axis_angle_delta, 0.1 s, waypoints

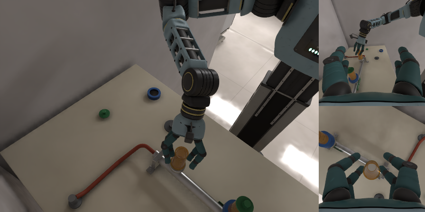R 534 -216 188, 46 19 -86, 38 -93 0, 50, tips 19 -33 131, 19 33 131, -19 24 133, -19 -26 133. L 423 92 343, -9 -99 -7, -99 10 -10, 112, tips 19 66 131, 19 -66 131, -19 -66 131, -19 66 131. Base. Camera 797 -167 753, -53 -28 -80, -55 83 8

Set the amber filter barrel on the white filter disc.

right position: 0.0 0.0 -0.7; rotation: -0.35 -0.33 -0.88 0.7; gripper: 5.0; thumb: 0.0 0.0 0.0; index: 0.0 0.0 0.0; middle: 0.0 -1.0 -0.2; ring: 0.0 1.0 -0.2
left position: 0.0 0.0 0.0
base: -0.1 0.1 0.0
